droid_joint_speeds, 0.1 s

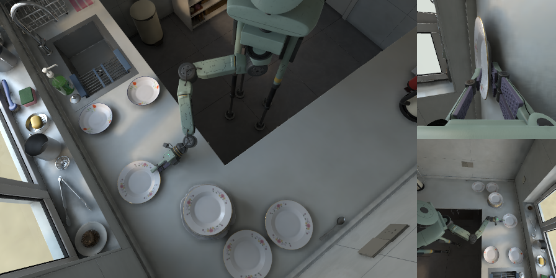R joints 67 87 -107 95 3 -59 11, 917 -305 827, 82 -51 -25, -21 14 -97, 18. Torso joints 603. Base. Camera 1016 108 2053, -28 -16 -95, -38 92 -5

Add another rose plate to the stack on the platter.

[0.00, 0.01, 0.01, 0.00, 0.01, 0.00, -0.01, 0.99, -0.002, 0.000, 0.000, 0.00]
